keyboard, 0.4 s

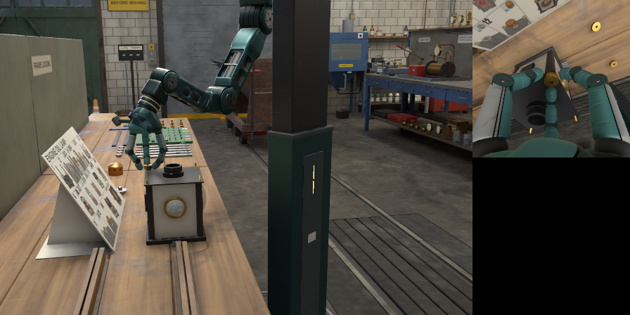R -259 329 1313, 0 100 0, 74 0 68, 30, tips 0 -24 153, 21 12 153, -20 11 152. Base. Camera 517, 0 23 97, 100 1 0

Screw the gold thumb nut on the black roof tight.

> d1 x7 thumb 0 5 0 index -4 -3 0 middle 3 -2 1
